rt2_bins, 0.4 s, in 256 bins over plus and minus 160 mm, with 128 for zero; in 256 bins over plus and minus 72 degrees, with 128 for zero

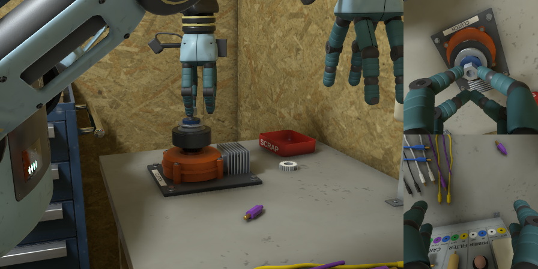R 545 -61 217, 0 0 -100, 0 100 0, 112, tips 19 -66 131, 19 66 131, -19 66 131, -19 -66 131. L 368 216 138, 0 0 -100, 22 98 0, 14, tips 18 15 131, 19 -15 131, -19 -6 127, -19 5 128. Base. Camera 279 -624 313, 10 96 -26, 99 -11 -2

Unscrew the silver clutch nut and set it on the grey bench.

0 128 128 128 128 128 128 0 128 128 128 128 128 128 128 128 128 128 128 128 128 128 129 128 128 128 255 128 129 128 128 127 128 128 127 129 128 129 128 128 128 128
